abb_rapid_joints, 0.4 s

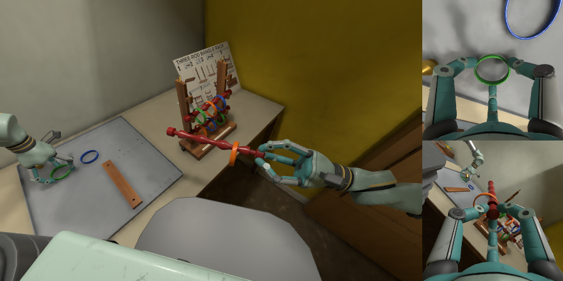R joints 83 67 -107 137 34 22 100, 345 -59 249, 13 99 4, 96 -14 25, 19, tips 0 -16 146, 14 9 146, -17 10 146. L joints 96 98 -110 86 -116 90 -97, 280 666 26, 1 0 -100, 52 -85 1, 63, tips 0 38 146, 34 -19 146, -36 -20 146. Torso joints 300. Base. Head 12 48. Camera 101 18 553, 65 14 -75, 21 -98 0
T_ROB_R: MoveAbsJ [83.1,67.2,-107.1,137.5,34.0,21.5,99.9], vmax, fine, tool0;
T_ROB_R: g_MoveTo 18.9;
T_ROB_R: Set_thumb [0.0,-16.1,145.9];
T_ROB_R: Set_index [14.4,8.6,146.2];
T_ROB_R: Set_middle [-16.8,9.9,145.8];
T_ROB_L: MoveAbsJ [95.5,98.0,-109.5,86.4,-116.2,90.0,-96.6], vmax, fine, tool0;
T_ROB_L: g_MoveTo 62.8;
T_ROB_L: Set_thumb [0.0,38.3,146.4];
T_ROB_L: Set_index [33.6,-19.4,146.3];
T_ROB_L: Set_middle [-35.5,-20.5,146.1];
Set_torso [299.6];
Set_base [0.0,0.0,0.0];
Set_head [12.0,48.0];

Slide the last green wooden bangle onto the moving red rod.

T_ROB_R: MoveAbsJ [83.0,67.1,-107.0,137.4,34.0,21.7,99.8], vmax, fine, tool0;
T_ROB_R: g_MoveTo 4.0;
T_ROB_R: Set_thumb [-2.0,5.9,133.9];
T_ROB_R: Set_index [-14.6,-7.4,124.2];
T_ROB_R: Set_middle [13.1,-7.3,124.8];
T_ROB_L: MoveAbsJ [95.0,93.9,-99.9,80.9,-112.3,113.1,-103.7], vmax, fine, tool0;
T_ROB_L: g_MoveTo 47.9;
T_ROB_L: Set_thumb [0.0,30.0,144.6];
T_ROB_L: Set_index [22.4,-13.2,143.7];
T_ROB_L: Set_middle [-24.3,-14.2,143.6];
Set_base [0.1,0.0,0.0];
Set_head [11.9,48.0];
